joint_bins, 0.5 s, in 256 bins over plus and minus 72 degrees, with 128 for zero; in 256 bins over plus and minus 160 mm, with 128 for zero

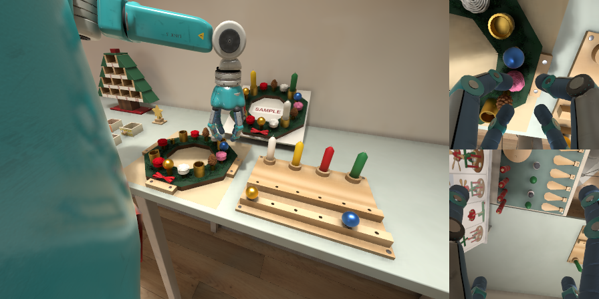R joints 101 56 -73 75 -74 104 133, 521 -255 407, 0 0 -100, 0 100 0, 126, tips 0 -73 123, 72 0 123, 0 72 123, -72 0 123. L joints 27 78 -38 107 -103 81 33, 382 451 91, -1 0 -100, 100 3 -1, 35, tips 0 24 123, 24 0 123, 0 -24 123, -24 0 123. Torso joints 555. Base. Head 57 31. Camera 126 75 314, 47 72 -51, 83 -55 0

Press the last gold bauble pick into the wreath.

128 128 128 128 128 128 128 255 128 128 128 128 128 128 128 128 128 128 128 128 140 115 120 158 121 144 132 72 128 128 128 128 128 128 128 128 128 128 128 128 128 128 128 128 128 128
